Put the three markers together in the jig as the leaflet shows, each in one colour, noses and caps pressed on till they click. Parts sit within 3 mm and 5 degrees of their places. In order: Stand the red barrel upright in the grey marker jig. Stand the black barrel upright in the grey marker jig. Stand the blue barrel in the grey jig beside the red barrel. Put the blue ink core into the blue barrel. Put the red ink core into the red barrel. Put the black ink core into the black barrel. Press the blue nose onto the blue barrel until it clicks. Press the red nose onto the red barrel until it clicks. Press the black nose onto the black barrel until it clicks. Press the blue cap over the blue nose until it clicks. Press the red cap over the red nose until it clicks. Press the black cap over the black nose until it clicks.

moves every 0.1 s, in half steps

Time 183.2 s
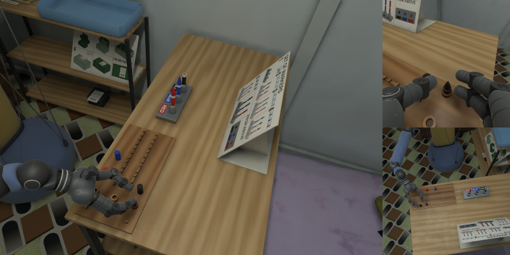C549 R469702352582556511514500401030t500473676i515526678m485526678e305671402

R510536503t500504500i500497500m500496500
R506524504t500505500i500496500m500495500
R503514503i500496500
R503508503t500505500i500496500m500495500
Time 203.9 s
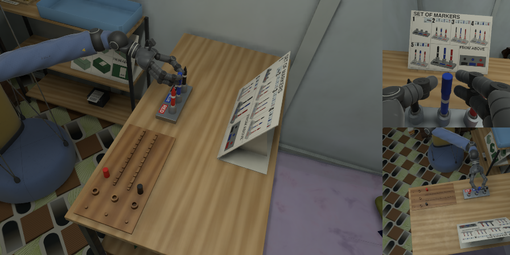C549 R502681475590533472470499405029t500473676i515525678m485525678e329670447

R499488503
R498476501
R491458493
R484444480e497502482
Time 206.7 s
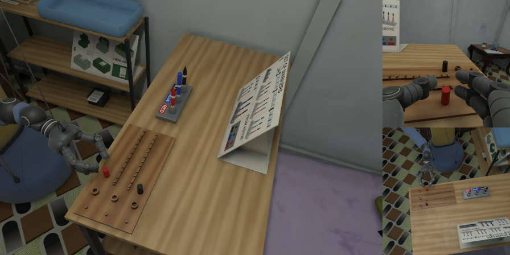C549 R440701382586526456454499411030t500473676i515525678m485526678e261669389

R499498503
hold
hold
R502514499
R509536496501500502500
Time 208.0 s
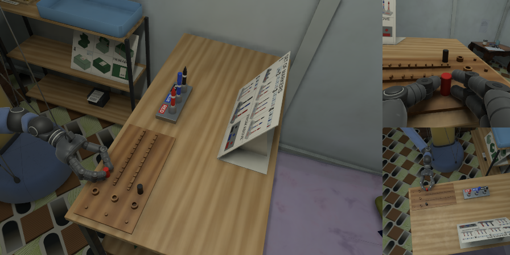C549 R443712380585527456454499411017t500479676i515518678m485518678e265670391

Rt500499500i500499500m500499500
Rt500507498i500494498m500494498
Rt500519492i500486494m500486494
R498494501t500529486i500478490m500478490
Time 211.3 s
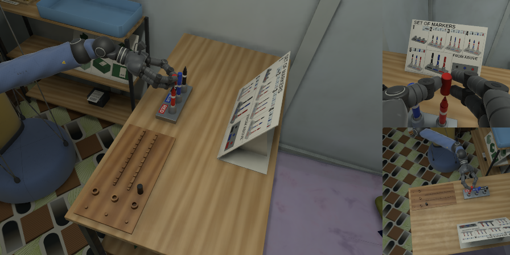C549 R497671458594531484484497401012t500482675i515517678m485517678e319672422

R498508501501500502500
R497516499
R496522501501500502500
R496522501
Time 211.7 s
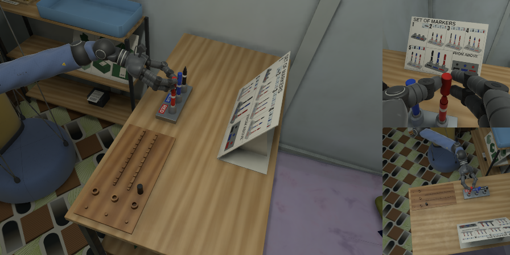C549 R497674457593533484484497401012t500482675i515517678m485517678e318672423

R499522503e499500496
R499520503
R499518503
R497514503
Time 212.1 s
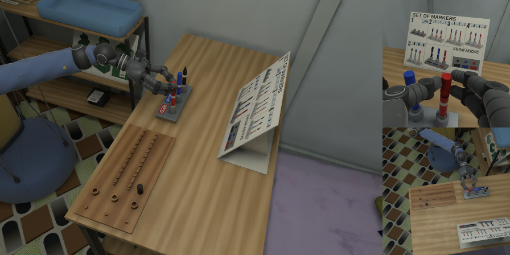C549 R496679457593533484484497401012t500482675i515517678m485517678e318673423

R499512503
R499512503
R499512503
R496516501t500521490i500480491m500481492
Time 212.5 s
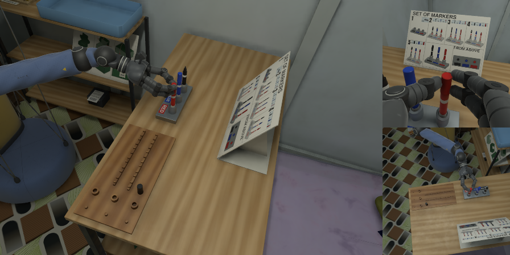C549 R496681458593532484484498401012t500482675i515517678m485517678e317673423

R498520501t500524489i500478490m500479491
R498522501t500526487i500476489m500477490
Rt500527486i500477490
hold
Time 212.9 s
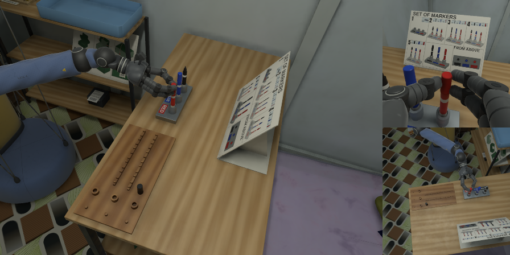C549 R496682458593532484484498401011t500482675i515517678m485516677e317673423

hold
hold
hold
hold
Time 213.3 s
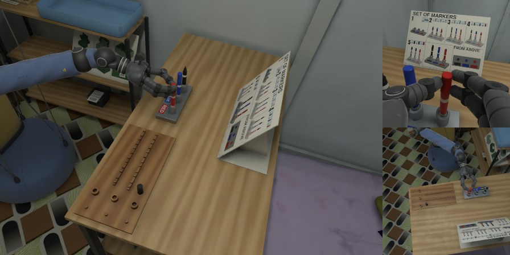C549 R496682458593532484484498401011t500483675i515517678m485516677e317673423

hold
hold
hold
hold
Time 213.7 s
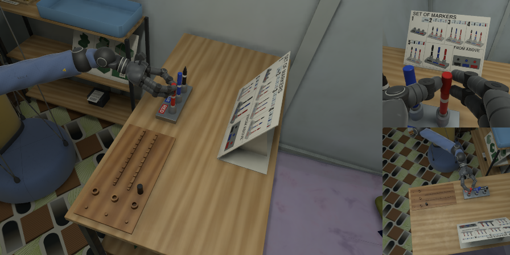C549 R496682458593532484484498401011t500483675i515517678m485516677e317673423

R498506501e502498493
R498494501e504498492
R499486503e505498496
R499478503
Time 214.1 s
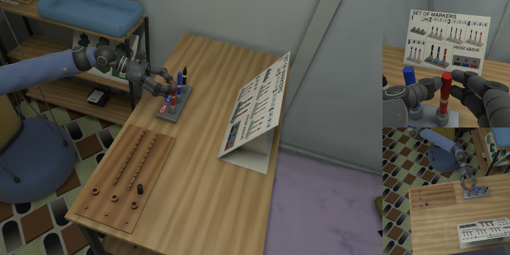C549 R496680457593533484484497401011t500483675i515517678m485516677e317673423

R497480503t500524488i500478490m500479491
Rt500519492i500482493m500484494
Rt500518492i500483493
hold
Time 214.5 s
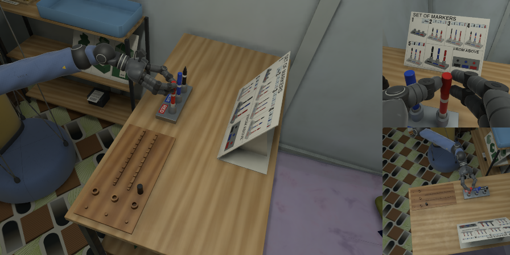C549 R496679458593533484484497401012t500482675i515517678m485516678e318673422

hold
R499504503
R499510503t500514494i500487495m500488495
R499510503t500505499i500496499m500496499
R499504503t500499500i500501500m500501500
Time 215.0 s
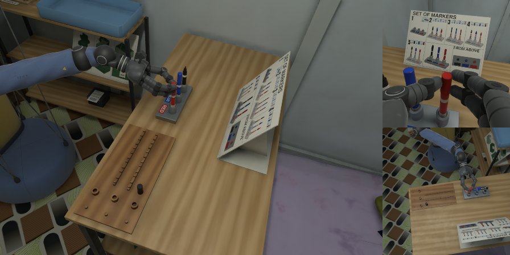C549 R496681458593533484484497401012t500482675i515517678m485517678e317673423

Rt500498500i500502500m500502500
Rt500497500i500503500m500503500
Rt500496500i500504500m500504500
Rt500493500i500507500m500507500
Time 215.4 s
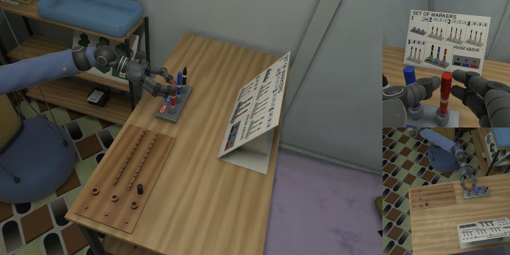C549 R496681458593533484484497401019t500478676i515520678m485520678e317673423

Rt500495501i500505500
hold
hold
R499488503
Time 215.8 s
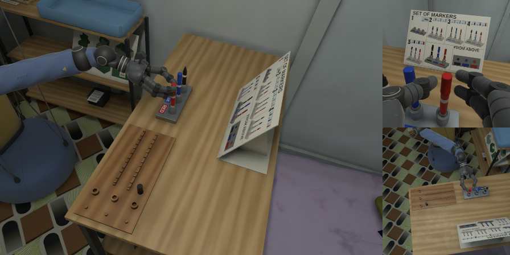C549 R496681458593533484484497401029t500473677i515525679m485526678e317673423

R498474501
R497452497e509494490
R495436491e511494485
R488440464500504500500e502496478
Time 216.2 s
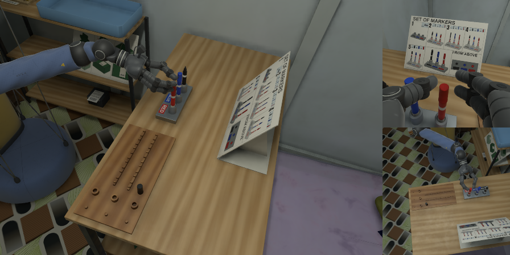C549 R496672456593533484484497401030t500473677i515525679m485526678e318672421

R478458431500510500500e488498468
R472486410500512500500e475500462
R470512409500514500500e468502467
R469530407500516500500e468504471
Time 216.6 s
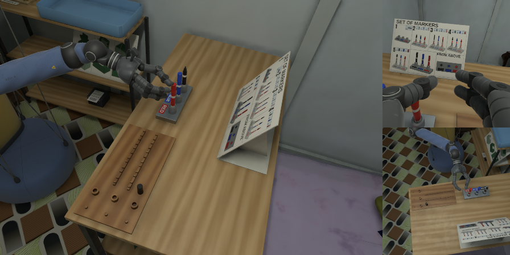C549 R491669439591534477476498403030t500473677i515525679m485526678e313672414

R472532410500516500500e470504477
R472536408500518500500e473502478
R473536410500520500500e475502484
R472536408500520500500e477502485
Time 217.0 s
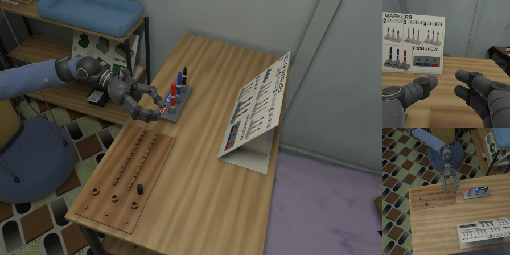C549 R485677418588534466464498407030t500473677i515525679m485526678e307673409

R470536409500518500500e479502484
R470536409500518500500e480500486
R472536410500520500500e484498487
R472534408500520500500e488498485
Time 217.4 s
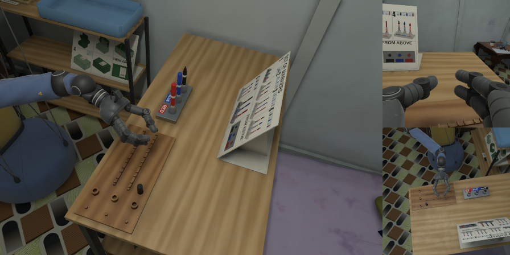C549 R479685398582534454452499412030t500473677i515525679m485526678e302673406

R473534410499518498500e485498484
R472538410499516498500e485498482
R473540412500514500500e487498482
R478540425500512500500e490498485
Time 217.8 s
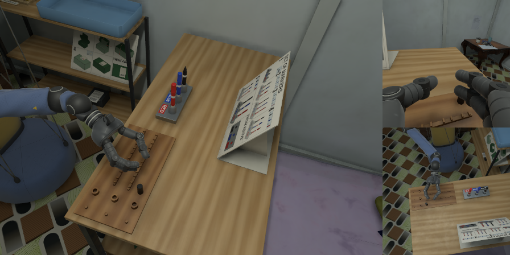C549 R473694378577534445442499418030t500473677i515525679m485526678e298673402

R487534443500508500500
R494528466t500499500
R501520485500502500500
R501508497
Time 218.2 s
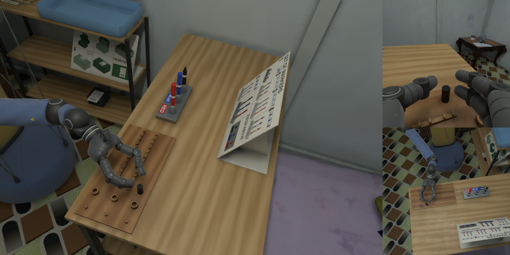C549 R471701369575533443439500421030t500473677i515525679m485526678e297672400

hold
hold
hold
R504518499
R509538496499502498500
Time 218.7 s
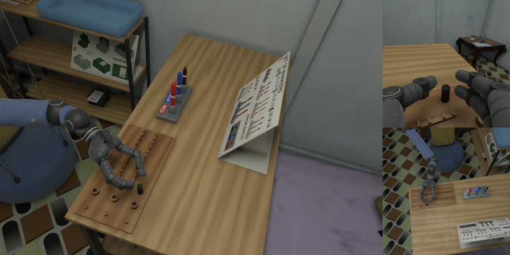C549 R472703368575534442439500421030t500472677i515525679m485526678e298672401

R511542494e517498504
R509534495t500505500i500495500m500496500
R505522496i500494500m500495500
R502514499t500506500i500494500m500495500
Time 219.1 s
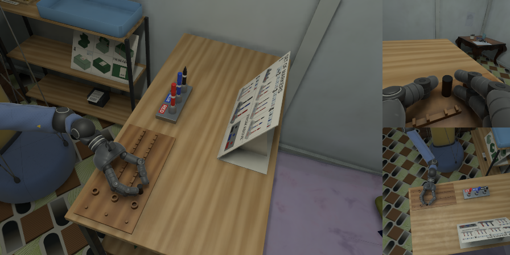C549 R474711367574533442438500421024t500476677i515522679m485523678e301672402

R502504499t500506500i500494500m500495500
R500502500t500505500i500494500m500495500
Rt500505500i500494500m500495500
Rt500502499i500498499m500499499
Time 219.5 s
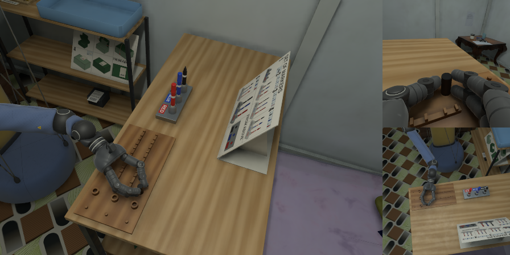C549 R474712366574533442438500421015t500480677i515517679m485519679e301672403

Rt500512495i500490496m500492497
Rt500523489i500482492m500483493
Rt500530484i500476489m500477490
Ri500476489
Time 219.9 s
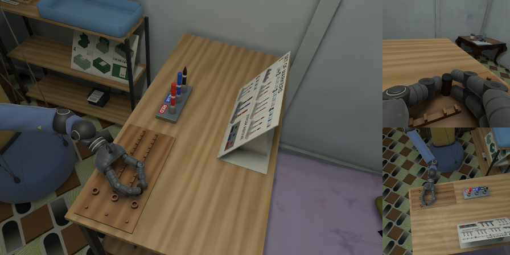C549 R474712366574533442438500421012t500483676i515516678m485518678e301672403

R499492503t500528486m500477490
R499486503
R499478503t500525488i500477490m500478491
R499468503t500520491i500481492m500482493
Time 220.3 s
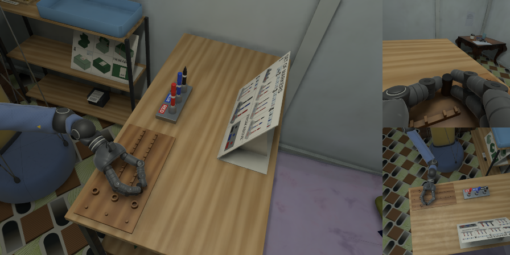C549 R474710366574533442438500421011t500483675i515516678m485518678e301672402

R499452503t500519492i500482493m500483494e499496485
R501442508498498501500e499494481
R506430528498492501500e497494480
R513424551500484500500e492494479
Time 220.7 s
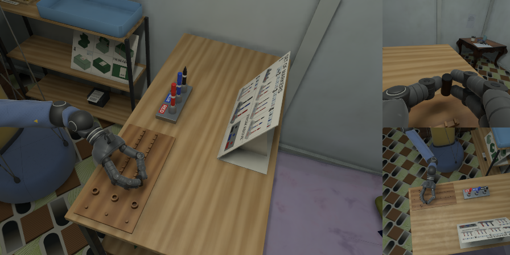C549 R475699369576533444441499420012t500483676i515516678m485518678e300671399

R519430572500476500500e492494479
R524444585499472503500t500521491i500481492m500482493e492494479
R524456593499468503500t500524489i500479491m500480492e496492478
R526464597501466502500t500527487i500477490m500478490e498492477
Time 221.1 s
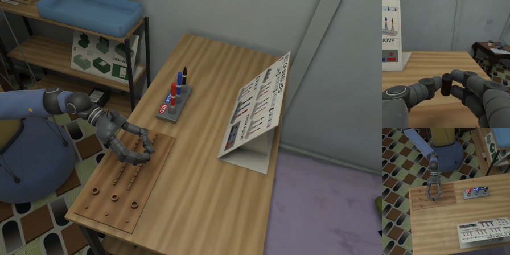C549 R480687386584534459457498410012t500483676i515516678m485518678e299670396

R527468599500466500500t500528486i500476489m500477490e504492477
R528468598500466500500e511492479
R528468598499468503500e518490485
R527468601499470503500e524490491
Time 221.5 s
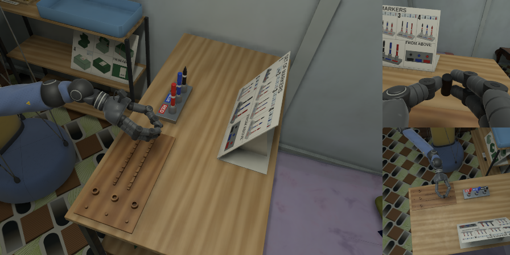C549 R486681407591535479478497402011t500483676i515516678m485518678e301669393

R527470601501474502500e530494501
R529470600501478502500e538496511
R529468600501484502500e543498522
R528468603499488503500t500525488i500477490m500478491e547500534
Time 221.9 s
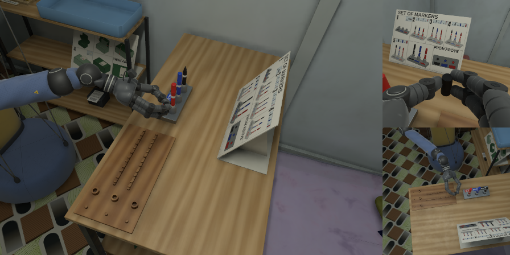C549 R492675428593536493493497400011t500483676i515516678m485518678e309668396

R527468601t500520491i500482492m500482492e551502545
R528470603t500519492m500483493e553502557
R527470601500504500500e560500567
R526468603500508500500e565496576
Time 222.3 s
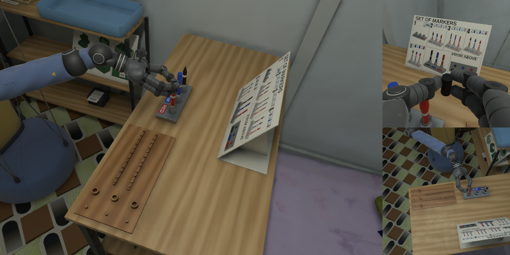C549 R499669449593537494495497400012t500483676i515516678m485518678e320669407

R527468605499512503500t500521490m500482492e572492582
R529468605499514503500t500524488i500480491m500480491e575486587
R529470605500514500500t500527487i500477490m500478490e578482593
R529476605500516500500t500528486i500476489m500477490e576476600
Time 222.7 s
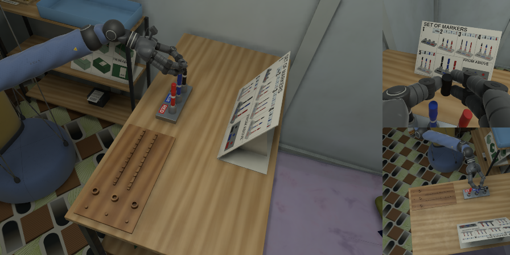C549 R505663471592538486486497401011t500483676i515516678m485518678e335666425

R528492603498516501500t500525487i500478490m500478490e571472604
R524510598499514503500t500526487i500477490e559472600
R515534569499510503500t500527486i500476489m500477489e533482571
R507546536t500525488i500478490m500478491
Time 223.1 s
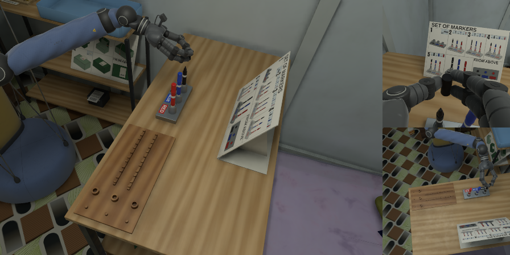C549 R510665490589538477477496403011t500483676i515516678m485518678e346661445

R502542510500502500500t500526487i500477490m500478490
R499526503t500521490i500481492m500482492
R497510499t500519492i500483493m500483493
hold
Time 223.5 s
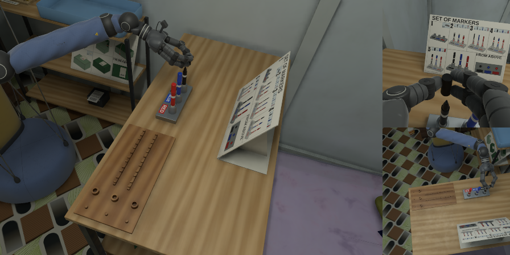C549 R511672491589538476476496403011t500483676i515516678m485518678e345662447

hold
hold
R492500501502500499500
R484504502503500497500
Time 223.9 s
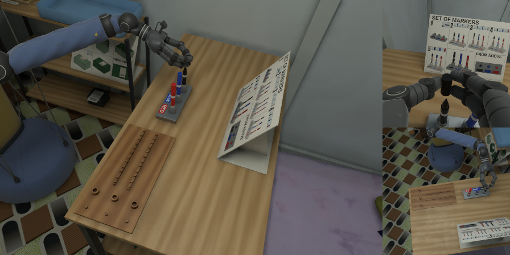C549 R510672491589538477476497403012t500483676i515516678m485518678e345662447

R482504503
R485506501
R494512500502500499500e498502494
R498520501
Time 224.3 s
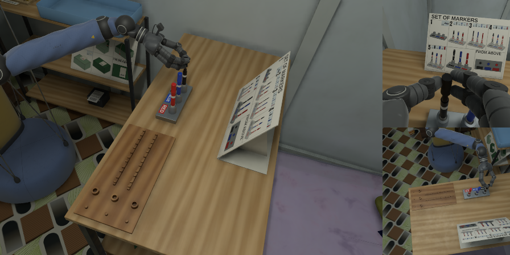C549 R508675491590538477476498403012t500483676i515516678m485518678e342664446

R499520503
R497520503
R497516503
R499516503
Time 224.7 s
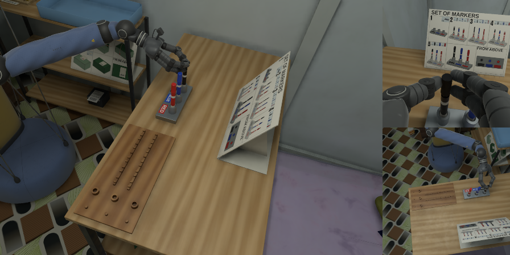C549 R508679491590538477476498403012t500483676i515516678m485518678e341665446

R499514503
R498512501
R498510501
R498514501t500522490i500481492m500481492
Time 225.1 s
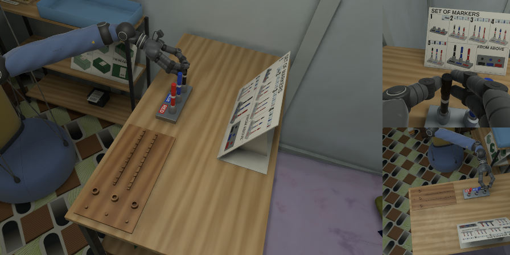C549 R508681491590537477476499403012t500483676i515516678m485518678e340665447

R498518501t500525488i500478491m500479491e503498497
R498522501t500528486i500476489m500476489
hold
R498518501499500503500t500528485m500478490
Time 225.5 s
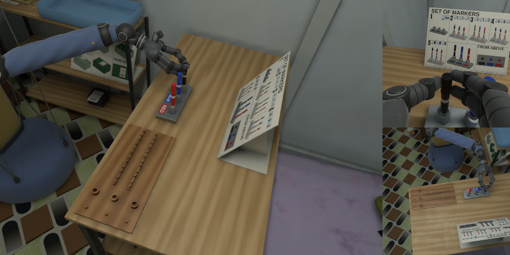C549 R508682491590537477476499403011t500483676i515516678m485517677e340664447

R498518501
hold
hold
hold
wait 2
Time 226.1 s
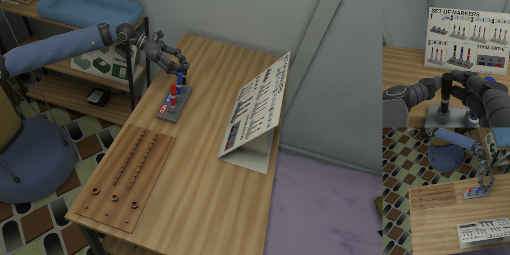C549 R508682491590537477476498403011t500483675i515516678m485518677e341664447

R498506501
R498494501
R498486501
R496480501
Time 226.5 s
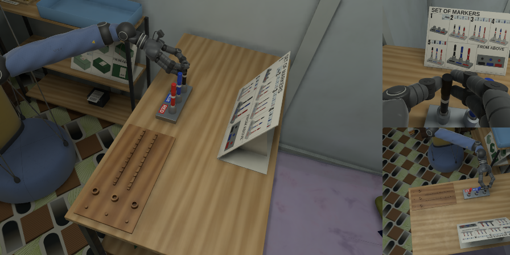C549 R508681491590538477476498403011t500483675i515516678m485518677e341664447

R496480501t500523489i500480492m500481493
Rt500520491i500483493m500484494
hold
hold
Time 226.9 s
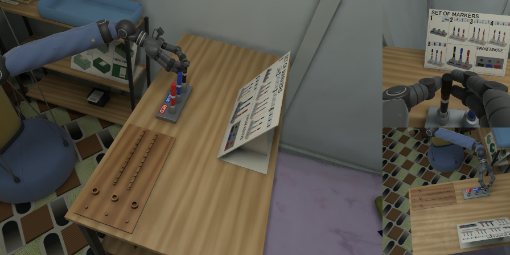C549 R508679491590538477476498403011t500483676i515516678m485518678e341664447

hold
hold
R499504503
R499510503t500515494i500487495m500488496
R499510503t500505498i500495499m500496499e503500497
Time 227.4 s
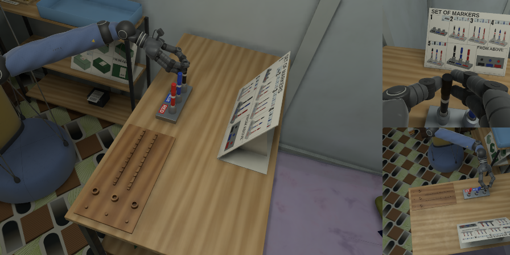C549 R508680491590538477476498403012t500483676i515516678m485518678e340664447

R498506501t500499500i500501500m500501500
R498500501t500498500i500502500m500502500
Rt500497500i500503500m500503500
Rt500497500i500504500m500504500
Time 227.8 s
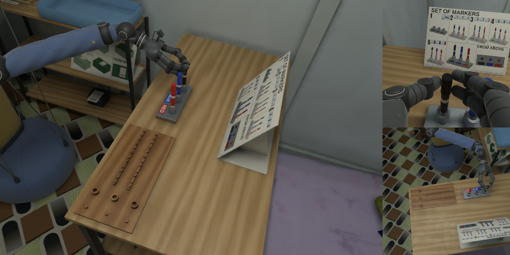C549 R508681491590538477476498403017t500480676i515519679m485520678e340665446

Rt500493500i500508499m500507500
Ri500506499m500504500
hold
hold
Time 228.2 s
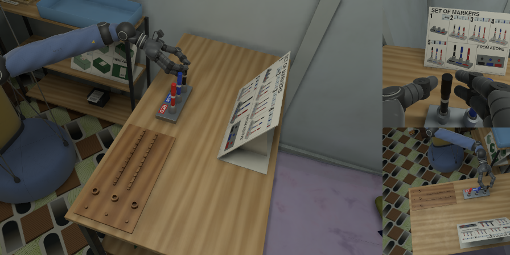C549 R508681491590538477476498403029t500474676i515525678m485526678e340665446

R499490503
R499476503
R496456501
R494438502t500498500i500502500m500502500e515492494
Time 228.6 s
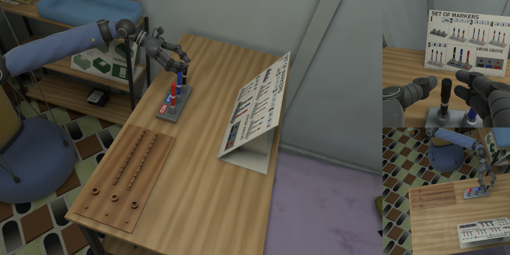C549 R507676491590538477476498403030t500473676i515526678m485526678e341664446

R485422506t500489500i500511500m500511500e516492492
R475410507t500481500i500519500m500519500e514492497
R466418511t500482500i500519500m500519500e507496502
R462436512t500488500e503498503
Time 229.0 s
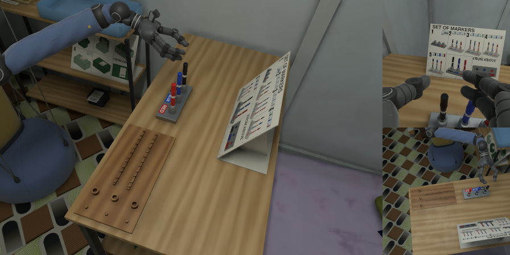C549 R503659492590538478477498403061t500457676i515541678m485541678e343663445

R468460512i500506500m500506500e500500504
R478476508e500500504
R488488507
R495494504
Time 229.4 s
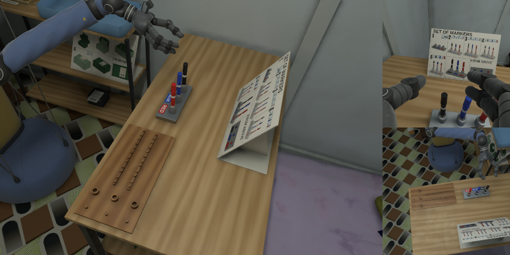C549 R498654493590538478476498403071t500452676i515546678m485546678e342664445

hold
hold
hold
hold
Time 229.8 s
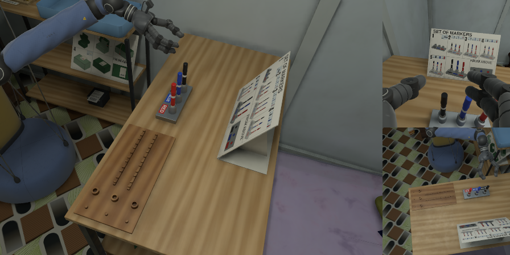C549 R498653493590538477476498403071t500452676i515546678m485546678e343663446

hold
hold
hold
hold
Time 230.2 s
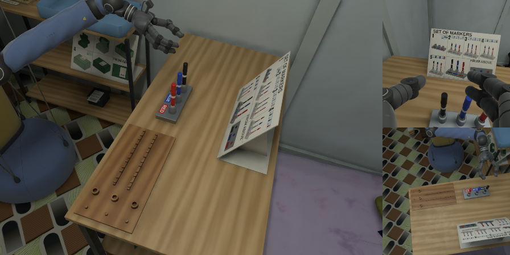C549 R498653493590538477476498403071t500452676i515546678m485546678e343663446

done
